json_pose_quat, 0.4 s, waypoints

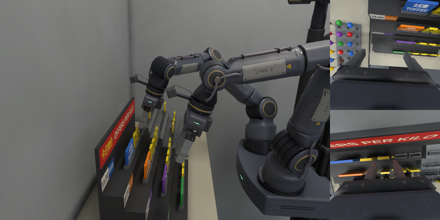R 576 76 242, 34 0 -94, 0 -100 0, 42. L 424 334 273, 34 0 -94, 0 -100 0, 107. Base. Camera 421 1008 620, 7 -94 -33, -100 -8 2
{"right": {"position": [0.576, 0.076, 0.242], "rotation": [0.000, -0.985, 0.003, -0.174], "gripper": 0.042}, "left": {"position": [0.424, 0.334, 0.273], "rotation": [0.000, 0.985, -0.002, 0.172], "gripper": 0.107}, "base": [0.000, 0.000, 0.000]}

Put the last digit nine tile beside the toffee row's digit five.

{"right": {"position": [0.514, -0.002, 0.237]}, "left": {"position": [0.424, 0.333, 0.274]}}
